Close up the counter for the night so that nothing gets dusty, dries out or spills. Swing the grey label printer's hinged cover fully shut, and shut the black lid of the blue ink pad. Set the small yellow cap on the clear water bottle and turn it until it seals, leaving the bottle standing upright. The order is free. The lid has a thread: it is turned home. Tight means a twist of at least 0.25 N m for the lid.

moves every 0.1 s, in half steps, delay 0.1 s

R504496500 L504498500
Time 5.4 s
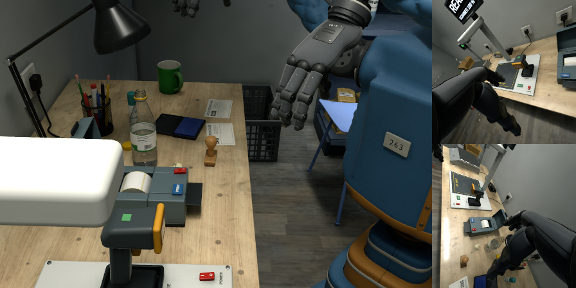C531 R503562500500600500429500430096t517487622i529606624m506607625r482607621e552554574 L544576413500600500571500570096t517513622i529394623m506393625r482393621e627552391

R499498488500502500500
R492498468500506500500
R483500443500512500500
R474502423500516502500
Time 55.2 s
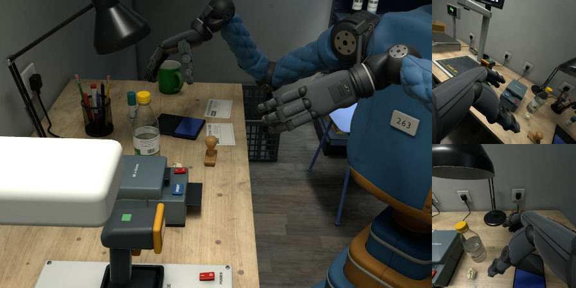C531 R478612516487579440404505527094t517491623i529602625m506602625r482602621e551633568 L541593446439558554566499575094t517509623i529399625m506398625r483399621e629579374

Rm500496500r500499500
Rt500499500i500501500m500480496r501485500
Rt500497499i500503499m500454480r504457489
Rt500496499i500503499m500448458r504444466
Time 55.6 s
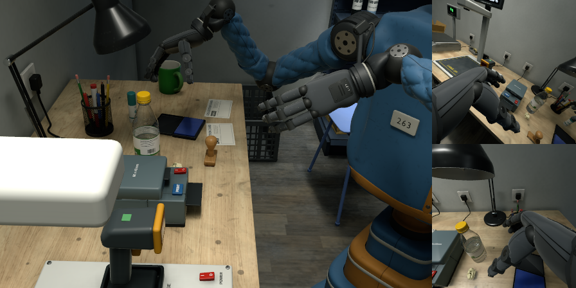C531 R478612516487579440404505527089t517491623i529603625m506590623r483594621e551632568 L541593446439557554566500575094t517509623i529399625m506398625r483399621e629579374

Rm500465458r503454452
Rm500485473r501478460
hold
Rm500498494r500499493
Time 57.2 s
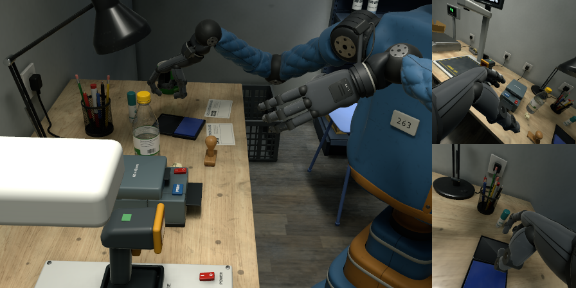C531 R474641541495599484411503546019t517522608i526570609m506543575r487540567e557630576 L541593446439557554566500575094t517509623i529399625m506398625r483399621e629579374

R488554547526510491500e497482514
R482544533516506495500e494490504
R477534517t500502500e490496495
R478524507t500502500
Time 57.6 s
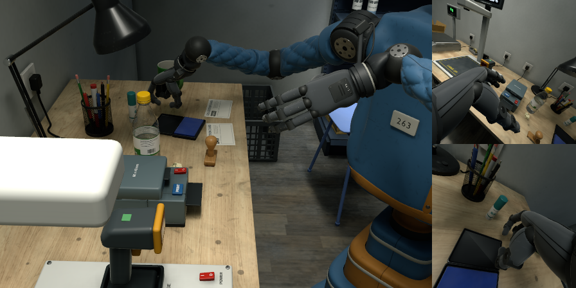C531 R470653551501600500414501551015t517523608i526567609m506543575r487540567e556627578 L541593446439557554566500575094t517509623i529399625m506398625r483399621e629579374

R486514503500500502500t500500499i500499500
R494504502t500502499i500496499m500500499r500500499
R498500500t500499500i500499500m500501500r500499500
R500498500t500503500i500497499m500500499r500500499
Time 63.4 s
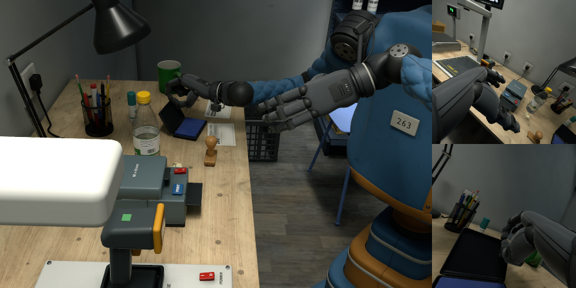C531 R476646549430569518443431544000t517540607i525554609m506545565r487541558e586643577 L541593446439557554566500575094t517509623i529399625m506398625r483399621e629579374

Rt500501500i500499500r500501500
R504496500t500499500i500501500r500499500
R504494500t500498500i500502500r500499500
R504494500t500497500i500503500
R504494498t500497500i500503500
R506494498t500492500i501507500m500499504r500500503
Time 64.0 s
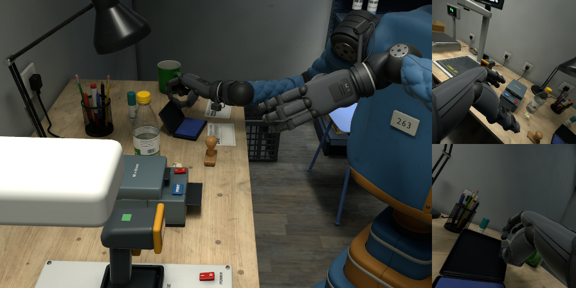C531 R476646549431570518442431544000t517539607i525556609m506545565r487541558e586643577 L541593446439557554566500575094t517509623i529399625m506398625r483399621e629579374

R512486497t500491500i501508500m500500506r500499505
R518480493500498498500t500492500m500499507r500499506
R519478487501494488500m500500506r500500505
R515480481503488478500
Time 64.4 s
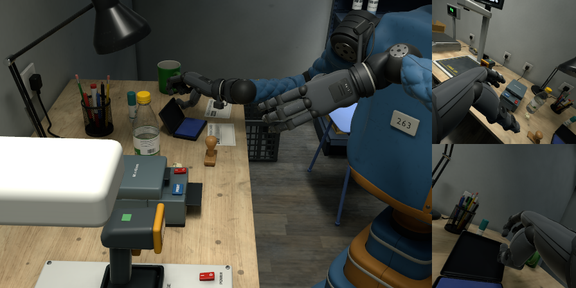C531 R478644548432571518441432543008t517530607i526564609m506544572r487540564e586641578 L541593446439557554566500575094t517509623i529399625m506398625r483399621e629579374

R511480477503486472500r500500502e465464526
R511480473502486470500m500500501e457462524
R511480473502484470500
R511482473504484468500
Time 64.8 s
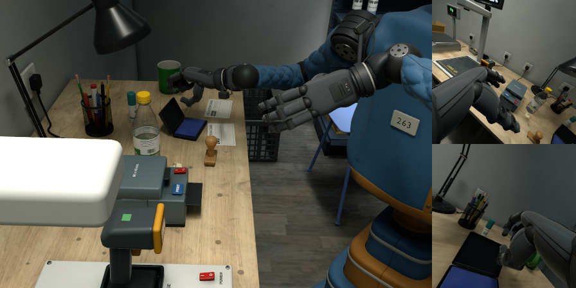C531 R481641543444582513426443536009t517528607i526565609m506544574r487540566e581635583 L541593446439557554566500575094t517509623i529399625m506398625r483399621e629579374

R509482472504484468500
R509482474501484472500
R509488484501490482500
hold
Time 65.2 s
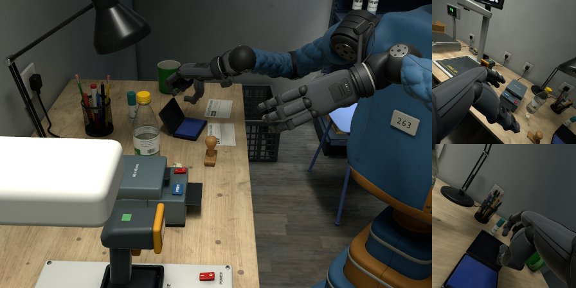C531 R483638537463592510411461525010t517528607i526565609m506544575r487540566e571629585 L541593446439557554566500575094t517509623i529399625m506398625r483399621e629579374

hold
R502496500
hold
R502496500t500495505i501508504m500501505r500500502
Rt499476514i503529508m500513524r500501513
Rt499453511i505551503m500547539r499526541
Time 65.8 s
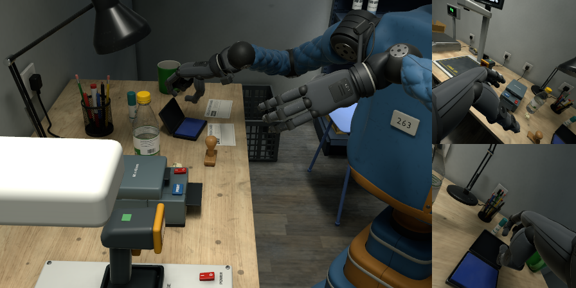C531 R484638537465593509410464523011t517528608i526566610m506544575r487540567e570628585 L541593446439557554566500575094t517509623i529399625m506398625r483399621e629579374

Rt500444497i505550497m500578529r495562546
Rt501459489i504536491m500576509r493588523
Rt501477486i502519491
Rt500485490
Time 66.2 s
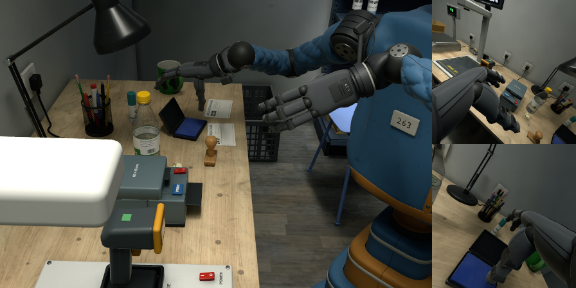C531 R484638537465593509410464523096t517479617i531621612m506613615r483593617e570628585 L541593446439557554566500575094t517509623i529399625m506398625r483399621e629579374

Rr499511493
hold
hold
Rt500498497
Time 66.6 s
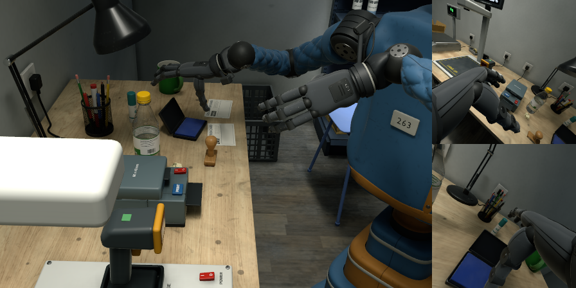C531 R484638537465593509410464523096t517464608i532630606m506631608r480630604e570628585 L541593446439557554566500575094t517509623i529399625m506398625r483399621e629579374

Rt500499498
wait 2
R504506500500502500500
R504520498
R506536498500502500500e510508501
R506552498498504500500e514510499
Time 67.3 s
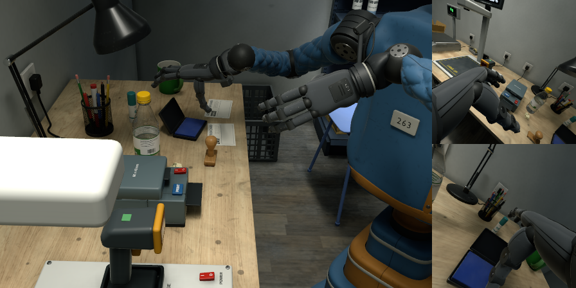C531 R484640537465593510410464524096t517463606i532630606m506631608r480631604e570629584 L541593446439557554566500575094t517509623i529399625m506398625r483399621e629579374

R506556498498504500500
R506548498
R504536498
R504526498
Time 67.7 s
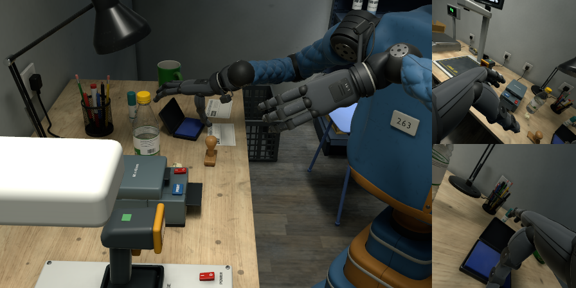C531 R484652536466593510410464526096t517464606i532630606m506631608r480631604e574632584 L541593446439557554566500575094t517509623i529399625m506398625r483399621e629579374

R502512500
hold
R504498500500502500500
hold
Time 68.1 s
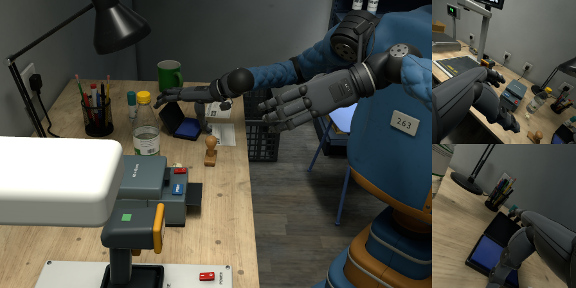C531 R484656536466593510410464526096t517464606i532630606m506631608r480631604e576633583 L541593446439557554566500575094t517509623i529399625m506398625r483399621e629579374

hold
R506492500500500502500t500501501i500499501m500499501r500499501
R510490499502500504500t500506505i499494506m500493506r501494506
R510490497502500504500t500510509i499488510m500488510r501488510
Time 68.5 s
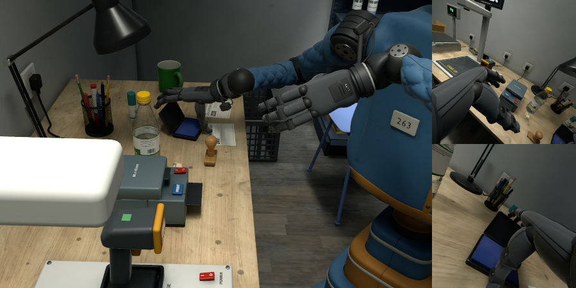C531 R485655536465593510411464527096t517464606i532630606m506631608r480630604e576633583 L541593446439557554566500575094t517509623i529399625m506398625r483399621e629579374

R510492497t500511509i499488510m500488510r501488509
R508492498500500504500t500511507i498486510m500488509r501488509
R508492500t500510505i500500499m500487508r501488508
R508494498502500502500t500502501m500487506r501492505e500496504
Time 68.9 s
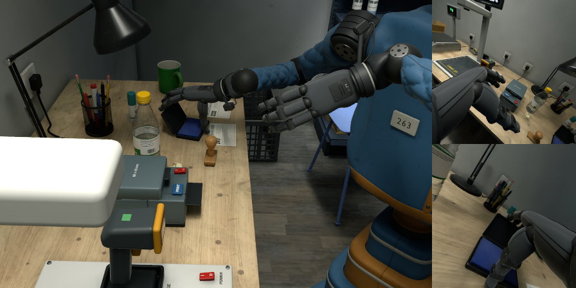C531 R486654536463592511412461527096t517474616i530618617m506618619r481618614e577634583 L541593446439557554566500575094t517509623i529399625m506398625r483399621e629579374

R508498498502500504500t500494496m500487503r500502498e500496504
R510496497502500506500m500488501
R514494497502500508500t500504502i500494503m500499500r500498501
R516492497503500510500t499519508i499486507m500497501r500497501
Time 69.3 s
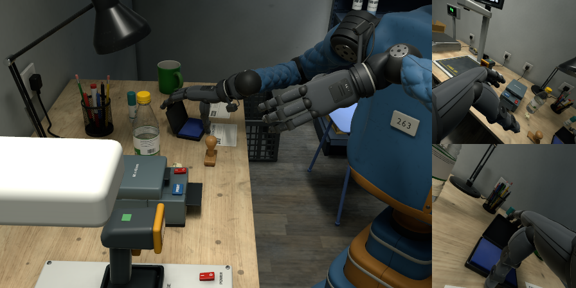C531 R488653535459591512413458526096t517472614i531620614m506601624r481617615e579634584 L541593446439557554566500575094t517509623i529399625m506398625r483399621e628579374

R516494495503500510500t500532511i499480508m500495501r500495502
R516494495503500510500t500528508i499484506r500496502
R516496497503500512500t501521504i499487504m500493501r500498501
R514496497503500512500t501524502i499482507m500485499r500498501
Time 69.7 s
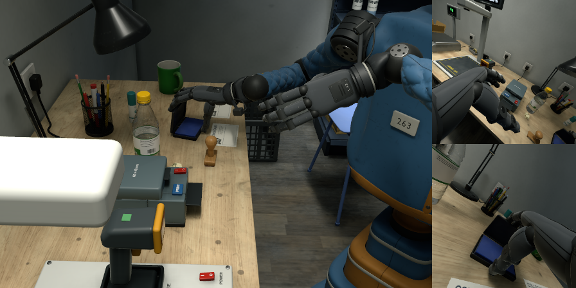C531 R491653534452587514417450525082t517501625i529601622m506597625r482611618e583635583 L541593446439557554566500575094t517509623i529399625m506398625r483399621e628579374

R514496497503500510500m500487499r500498501
R514498497503500510500t501520500i499483502
R514500497503500510500i499488499m500495499
Rt500508499i500493498m500499500r500498501
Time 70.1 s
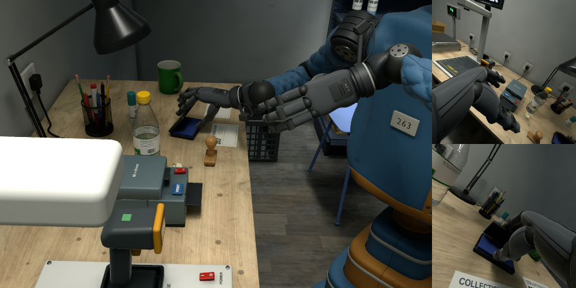C531 R493653534445582516421443524043t518523626i527582628m506583624r482609619e587637583 L541593446439557554566500575094t517509623i529399625m506398625r483399621e628579374

R504496500500500502500t499488498i500498498m500495501r502480503
R502496500t499483498i500504498m500501501r502477501
Rt499478498i501510498m500507500r501484500
Rt500482498i501515499m500513499r500500499
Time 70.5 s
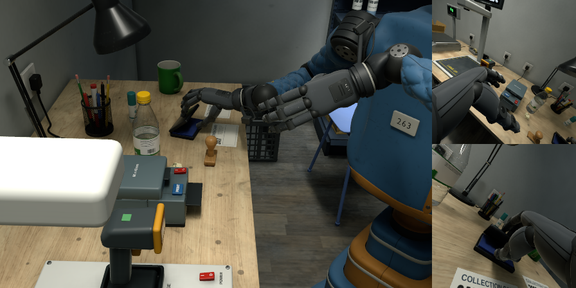C531 R494653533444581517422441523044t517519625i526578626m506580625r483593622e587637583 L541593446439557554566500575094t517509623i529399625m506398625r483399621e628579374

Rt500488499
Rm500506500
hold
hold
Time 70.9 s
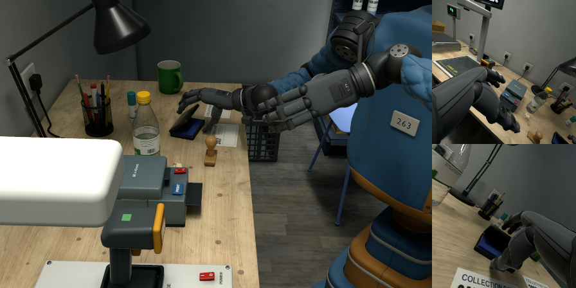C531 R494653533444581517422442523076t517501623i528593625m506593624r483593621e587637583 L541593446439557554566500575094t517509623i529399625m506398625r483399621e628579374

R504496500498500496500
R508496498497500488500
R512496497495500480500
R514498497491498474500
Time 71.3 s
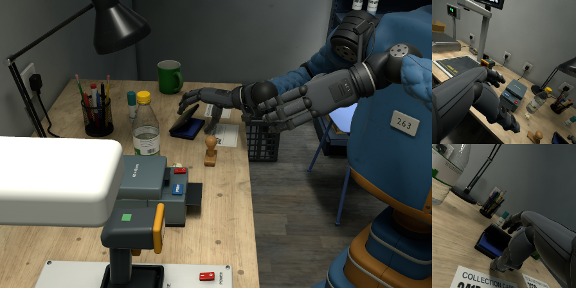C531 R495653533449585515419447525076t517501623i528593625m506593625r483593621e586637583 L541593446439557554566500575094t517509623i529399625m506398625r483399621e628579374

R514500497490498469500
R514500497492500468500e466490500
R512500497492500468500e464490500
R508502498490500469500e466494496
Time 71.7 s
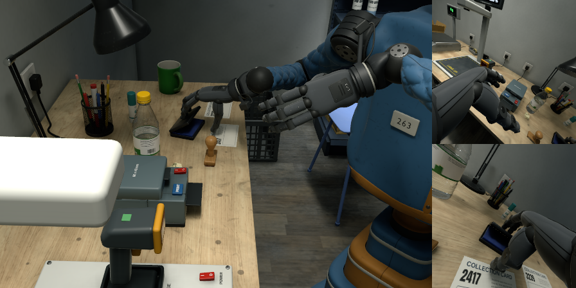C531 R498654532470595509409469527076t517501623i528593625m506593625r483593621e581635583 L541593446439557554566500575094t517509623i529399625m506398625r483399621e628579374

R506504500490500469500
R504504500492500470500
R504502500493500474500
R504502500495500482500
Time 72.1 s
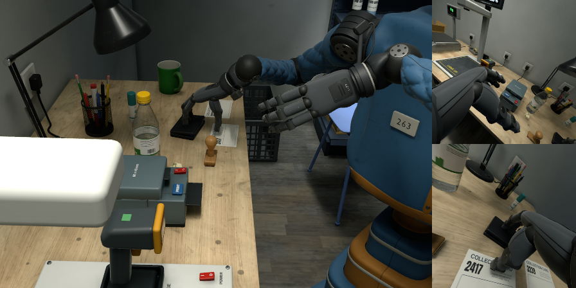C531 R499655532495600501404495528076t517501623i528593625m506593625r483593621e574634582 L541593446439557554566500575094t517509623i529399625m506398625r483399621e628579374

R504500500497500490500
Rm500499500
hold
Rm500498500
Rt500499500i500501500m500498501r500501500
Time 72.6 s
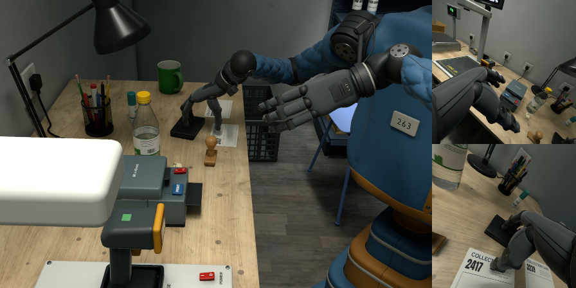C531 R500655532499600500404499528077t517501623i528593625m506595624r483593621e572634582 L541593446439557554566500575094t517509623i529399625m506398625r483399621e628579374

R504492500t500493500i501506500m500505501r499507500
R504478500t500488499i501511500m500510501r499512500
R502454500498500498500t500487498i501510499m500515499r499511500
R502434498498500496500i501508498m500510499r499508499e458476498
